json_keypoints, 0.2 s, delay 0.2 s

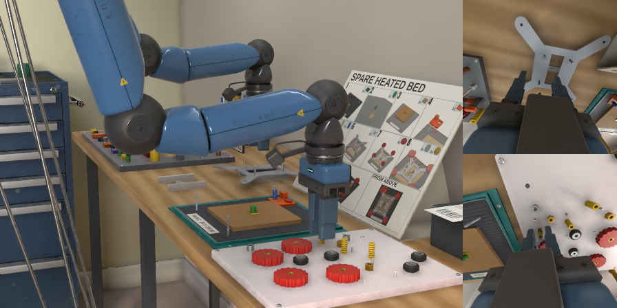R 492 -261 26, 0 0 -100, 0 -100 0, 23. L 628 307 68, 0 0 -100, -2 -100 0, 54. Base. Camera -97 -1289 405, 37 91 -20, 93 -38 0
{"right": {"points": [492.5, -261.0, 146.2, 492.5, -239.3, 26.2, 492.3, -282.0, 26.1]}, "left": {"points": [627.6, 306.6, 187.6, 627.0, 269.7, 67.6, 628.2, 343.4, 67.6]}, "base": [0.0, 0.0, 0.000]}

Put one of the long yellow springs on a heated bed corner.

{"right": {"points": [491.9, -260.4, 146.6, 491.8, -249.9, 26.7, 491.8, -269.9, 26.6]}}
